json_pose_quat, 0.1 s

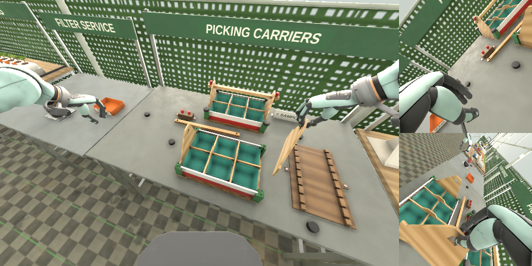R 416 -306 298, 5 -2 -100, 55 83 1, 1, tips 13 33 105, 18 47 105, 3 47 106. L 503 360 240, 0 0 -100, -94 34 0, 18, tips 13 -24 105, 18 -55 105, 3 -54 105. Base. Head 0 42. Camera 135 0 577, 66 0 -75, 0 -100 0
{"right": {"position": [0.416, -0.306, 0.298], "rotation": [0.028, 0.287, 0.957, -0.003], "gripper": 0.001, "thumb": [0.013, 0.033, 0.105], "index": [0.018, 0.047, 0.105], "middle": [0.003, 0.047, 0.106]}, "left": {"position": [0.503, 0.360, 0.240], "rotation": [0.002, 0.574, -0.819, 0.001], "gripper": 0.018, "thumb": [0.013, -0.024, 0.105], "index": [0.018, -0.055, 0.105], "middle": [0.003, -0.054, 0.105]}, "base": [0.000, 0.000, 0.000], "head": [-0.001, 0.734]}

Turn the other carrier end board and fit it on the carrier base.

{"right": {"position": [0.401, -0.276, 0.301], "rotation": [0.031, 0.211, 0.977, 0.004], "gripper": 0.000, "thumb": [0.016, 0.048, 0.100], "index": [0.017, 0.039, 0.103], "middle": [0.004, 0.042, 0.103]}, "left": {"position": [0.503, 0.361, 0.240], "thumb": [0.013, -0.023, 0.105], "index": [0.018, -0.054, 0.105]}}
